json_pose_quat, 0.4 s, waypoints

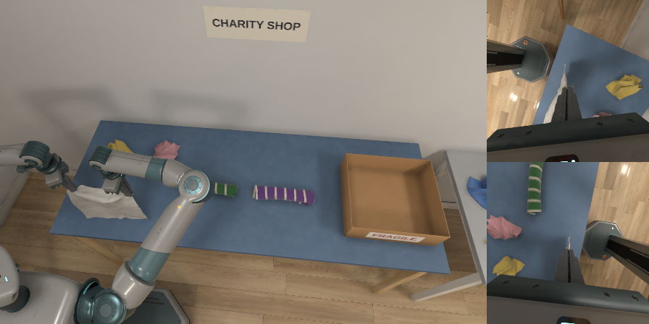R 494 -118 1144, 0 0 -100, -100 0 0, 2. L 496 122 1143, 0 0 -100, 87 49 0, 2. Base. Camera -2 -655 2245, 53 7 -85, 10 -100 -2
{"right": {"position": [0.494, -0.118, 1.144], "rotation": [0.001, 0.706, -0.709, -0.001], "gripper": 0.002}, "left": {"position": [0.496, 0.122, 1.143], "rotation": [0.001, -0.503, -0.864, 0.000], "gripper": 0.002}, "base": [0.000, 0.000, 0.000]}

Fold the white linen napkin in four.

{"right": {"position": [0.425, -0.123, 1.137], "gripper": 0.005}, "left": {"position": [0.428, 0.128, 1.137], "rotation": [0.000, -0.503, -0.864, 0.000]}}
